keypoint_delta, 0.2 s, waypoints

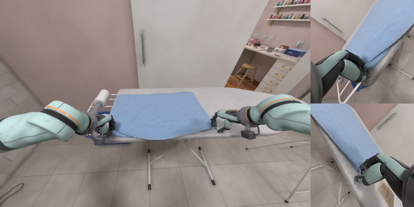R 264 351 266, 0 100 0, -38 0 93, 15, tips 13 26 104, 18 54 105, 3 52 105. L -173 352 241, 0 100 1, -18 1 -98, 17, tips 13 -25 104, 18 -54 105, 3 -54 105. Camera 1248, 1 64 77, 100 -2 0

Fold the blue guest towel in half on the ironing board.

R501502497504499492496499508t500496500i500503500m500505500 L499501496498501494503501506t500503501i500497500m501497500
